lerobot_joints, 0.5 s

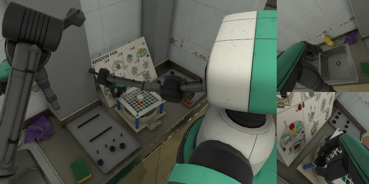R joints 47 12 -26 48 -8 -100 107, 569 -325 910, 2 1 -100, -16 -99 -1, 23, tips 13 26 125, 24 63 125, 6 65 125, -10 42 56, -22 41 51. L joints 95 44 -46 110 73 -115 53, 424 172 1387, 0 0 -100, -100 0 0, 96, tips 15 12 123, 21 -106 124, 4 -106 125, -13 -107 122, -28 -104 102. Torso joints 393. Base. Camera 59 356 1719, 35 -64 -69, -87 -49 1
{"right_j1.pos": 47.3, "right_j2.pos": 11.8, "right_j3.pos": -26.2, "right_j4.pos": 47.6, "right_j5.pos": -8.2, "right_j6.pos": -99.6, "right_j7.pos": 107.2, "right_grip.pos": 24, "right_thumb_x.pos": 12.5, "right_thumb_y.pos": 25.5, "right_thumb_z.pos": 124.6, "right_index_x.pos": 24.0, "right_index_y.pos": 62.9, "right_index_z.pos": 125.1, "right_middle_x.pos": 6.2, "right_middle_y.pos": 65.0, "right_middle_z.pos": 124.7, "right_ring_x.pos": -10.0, "right_ring_y.pos": 41.6, "right_ring_z.pos": 55.8, "right_little_x.pos": -22.3, "right_little_y.pos": 41.2, "right_little_z.pos": 50.6, "left_j1.pos": 94.9, "left_j2.pos": 44.4, "left_j3.pos": -46.0, "left_j4.pos": 110.0, "left_j5.pos": 73.5, "left_j6.pos": -115.0, "left_j7.pos": 53.0, "left_grip.pos": 100, "left_thumb_x.pos": 15.1, "left_thumb_y.pos": 12.0, "left_thumb_z.pos": 123.1, "left_index_x.pos": 21.1, "left_index_y.pos": -105.7, "left_index_z.pos": 124.2, "left_middle_x.pos": 4.0, "left_middle_y.pos": -106.2, "left_middle_z.pos": 125.3, "left_ring_x.pos": -12.5, "left_ring_y.pos": -106.9, "left_ring_z.pos": 121.6, "left_little_x.pos": -28.1, "left_little_y.pos": -104.4, "left_little_z.pos": 102.2, "t1.pos": 393.0, "forward.pos": 0.0, "left.pos": 0.0, "turn_left.pos": 0.0}

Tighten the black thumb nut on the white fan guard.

{"right_j1.pos": 32.6, "right_j2.pos": 29.4, "right_j3.pos": -32.2, "right_j4.pos": 77.5, "right_j5.pos": 4.3, "right_j6.pos": -81.2, "right_j7.pos": 74.1, "right_grip.pos": 32, "right_thumb_x.pos": 13.6, "right_thumb_y.pos": 23.1, "right_thumb_z.pos": 124.6, "right_index_x.pos": 24.0, "right_index_y.pos": 67.9, "right_index_z.pos": 125.1, "right_middle_x.pos": 6.3, "right_middle_y.pos": 67.6, "right_middle_z.pos": 124.8, "right_ring_x.pos": -10.1, "right_ring_y.pos": 41.6, "right_ring_z.pos": 56.8, "right_little_x.pos": -21.7, "right_little_y.pos": 40.1, "right_little_z.pos": 51.6, "left_j1.pos": 94.8, "left_j2.pos": 44.5, "left_j3.pos": -46.0, "left_j4.pos": 110.0, "left_j5.pos": 73.5, "left_j6.pos": -115.0, "left_j7.pos": 52.9, "left_grip.pos": 100, "left_thumb_x.pos": 15.1, "left_thumb_y.pos": 12.0, "left_thumb_z.pos": 123.1, "left_index_x.pos": 21.1, "left_index_y.pos": -105.7, "left_index_z.pos": 124.2, "left_middle_x.pos": 4.0, "left_middle_y.pos": -106.2, "left_middle_z.pos": 125.3, "left_ring_x.pos": -12.5, "left_ring_y.pos": -106.9, "left_ring_z.pos": 121.6, "left_little_x.pos": -28.1, "left_little_y.pos": -104.4, "left_little_z.pos": 102.2, "t1.pos": 393.3, "forward.pos": 0.0, "left.pos": 0.0, "turn_left.pos": 0.0}
